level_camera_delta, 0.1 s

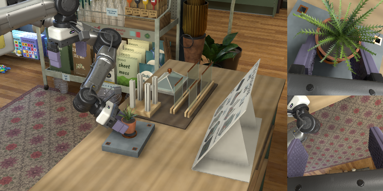R -233 450 1095, 0 100 0, -61 0 -79, 94. L -77 773 1218, 82 56 -8, -9 0 -100, 52. Base. Camera 840, 0 47 88, 100 1 0

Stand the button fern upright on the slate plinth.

R500500500 L502510500500500500489 B500500500
